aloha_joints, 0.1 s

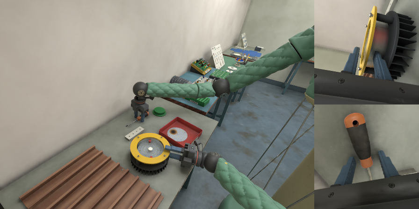R joints 38 16 -24 61 26 -92 142, 921 -286 14, 0 -1 -100, -77 64 -1, 49. L joints 38 33 -86 97 -58 -60 20, 757 27 81, 98 -21 -1, -1 0 -100, 30. Torso joints 885. Base. Camera 841 551 658, -2 -85 -53, -100 -3 9
[0.668, 0.573, -1.506, 1.698, -1.010, -1.047, 0.350, 0.28, 0.662, 0.276, -0.425, 1.065, 0.455, -1.609, 2.476, 0.45, 0.885, 0.000, 0.000, 0.000]

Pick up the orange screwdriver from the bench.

[0.668, 0.573, -1.506, 1.697, -1.010, -1.047, 0.351, 0.28, 0.662, 0.276, -0.424, 1.067, 0.454, -1.610, 2.481, 0.45, 0.885, 0.000, 0.000, 0.000]
